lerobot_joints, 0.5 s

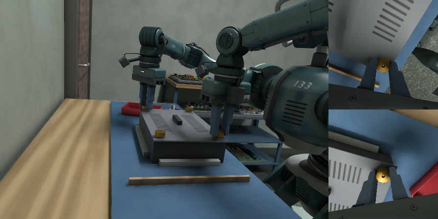R joints 107 23 -92 74 -76 99 -160, 530 -113 91, 0 -1 -100, 51 -86 1, 23. L joints 146 28 -130 112 -46 70 162, 382 122 92, 0 0 -100, -97 -24 0, 22. Torso joints 249. Base. Camera 648 643 272, -22 -94 -24, -97 20 10
{"right_j1.pos": 107.2, "right_j2.pos": 22.8, "right_j3.pos": -92.4, "right_j4.pos": 73.6, "right_j5.pos": -76.1, "right_j6.pos": 99.0, "right_j7.pos": -159.5, "right_grip.pos": 21, "left_j1.pos": 146.0, "left_j2.pos": 27.6, "left_j3.pos": -130.4, "left_j4.pos": 112.2, "left_j5.pos": -45.9, "left_j6.pos": 70.0, "left_j7.pos": 162.3, "left_grip.pos": 20, "t1.pos": 248.8, "forward.pos": 0.0, "left.pos": 0.0, "turn_left.pos": 0.0}

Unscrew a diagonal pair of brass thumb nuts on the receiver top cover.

{"right_j1.pos": 107.4, "right_j2.pos": 22.5, "right_j3.pos": -92.4, "right_j4.pos": 73.2, "right_j5.pos": -75.9, "right_j6.pos": 99.2, "right_j7.pos": -159.1, "right_grip.pos": 35, "left_j1.pos": 145.7, "left_j2.pos": 27.6, "left_j3.pos": -129.9, "left_j4.pos": 111.5, "left_j5.pos": -45.3, "left_j6.pos": 71.1, "left_j7.pos": 161.5, "left_grip.pos": 29, "t1.pos": 249.1, "forward.pos": -0.1, "left.pos": 0.0, "turn_left.pos": 0.0}
